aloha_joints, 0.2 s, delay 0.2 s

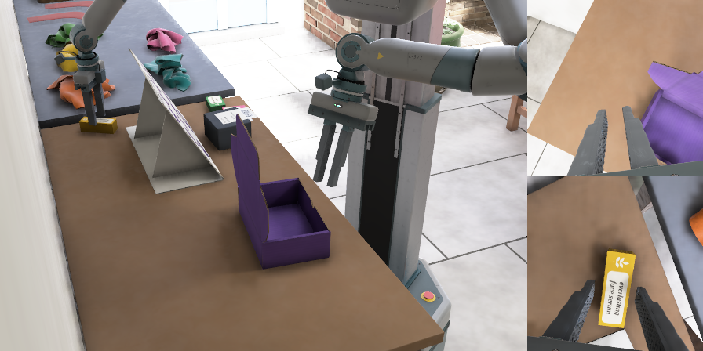R joints 42 77 -92 57 113 -44 36, 355 -794 49, 0 1 -100, -91 -42 0, 57. L joints 68 41 -88 124 48 -86 82, 563 159 259, 37 -1 -93, -4 -100 0, 22. Torso joints 906. Base. Camera 1551 719 959, -69 -50 -52, -58 81 -1
[1.195, 0.715, -1.531, 2.170, 0.837, -1.499, 1.431, 0.17, 0.732, 1.343, -1.611, 1.001, 1.969, -0.763, 0.628, 0.44, 0.906, 0.000, 0.000, 0.000]

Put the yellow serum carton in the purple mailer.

[1.195, 0.715, -1.531, 2.170, 0.837, -1.500, 1.431, 0.17, 0.676, 1.276, -1.594, 0.906, 2.019, -0.737, 0.571, 0.44, 0.906, 0.000, 0.000, 0.000]
